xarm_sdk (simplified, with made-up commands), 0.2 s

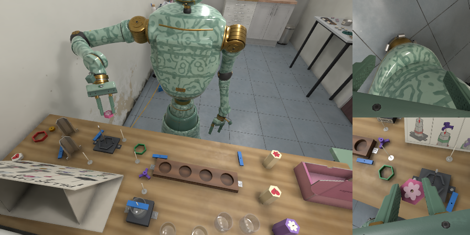R 488 -267 1022, 57 31 -77, 47 -88 0, 35. L 39 289 473, 39 -18 -90, 61 -68 40, 110. Base. Camera 931 103 1522, -68 -11 -72, -18 98 3
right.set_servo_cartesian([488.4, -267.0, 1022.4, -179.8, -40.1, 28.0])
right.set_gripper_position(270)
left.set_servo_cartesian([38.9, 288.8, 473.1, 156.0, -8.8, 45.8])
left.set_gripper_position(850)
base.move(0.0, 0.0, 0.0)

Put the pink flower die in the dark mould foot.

right.set_servo_cartesian([492.2, -282.9, 1030.0, -179.9, -40.1, 29.1])
right.set_gripper_position(194)
left.set_servo_cartesian([38.9, 288.9, 473.0, 156.1, -8.8, 45.8])
base.move(0.0, 0.1, 0.0)
